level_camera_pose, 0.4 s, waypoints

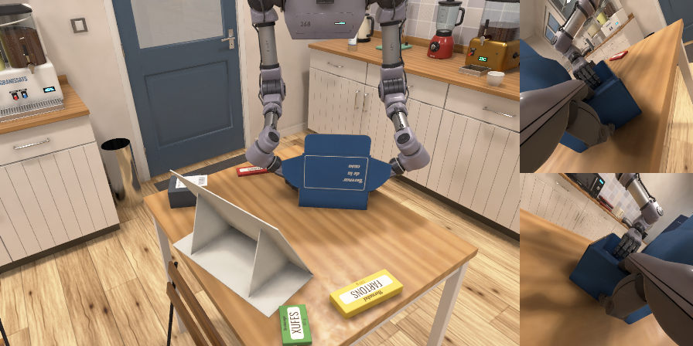R 119 785 1190, 24 97 -2, 97 -24 -6, 5, tips 17 42 120, 22 63 125, 5 62 124, -12 61 122, -32 65 109. L 362 784 1166, -27 96 3, 95 27 -14, 6, tips 16 -38 122, 21 -58 126, 5 -59 124, -12 -60 122, -32 -68 109. Base. Camera 810, -2 51 86, 100 4 0
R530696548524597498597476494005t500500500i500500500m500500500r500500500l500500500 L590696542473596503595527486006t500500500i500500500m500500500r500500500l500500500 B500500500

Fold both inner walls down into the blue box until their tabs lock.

R530696548526597498596474495010t500497500i500504500m500504500r500504500l499505500 L591695542472596504595528486011t500503500i500496500m500496500r500496500l499496500
